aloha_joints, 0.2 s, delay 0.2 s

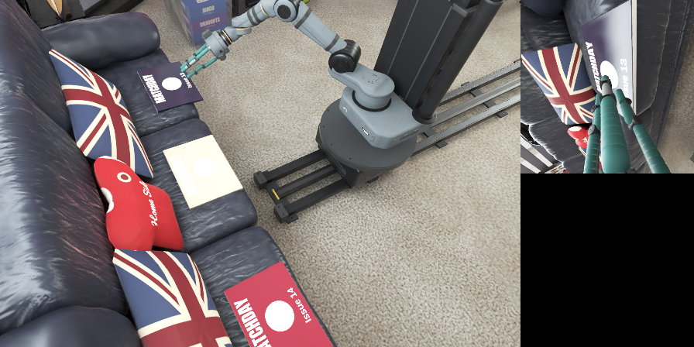R joints 71 -20 51 82 -71 -52 124, 653 -493 461, 90 0 -44, -36 -55 -75, 35. Torso joints 194. Base. Camera 924 666 1443, -26 -48 -84, -88 47 1
[1.242, -0.346, 0.898, 1.425, -1.235, -0.913, 2.170, 0.27, 0.194, 0.000, 0.000, 0.000]

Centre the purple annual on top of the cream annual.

[1.342, -0.361, 1.033, 1.522, -0.889, -1.258, 2.123, 0.33, 0.194, 0.000, 0.000, 0.000]
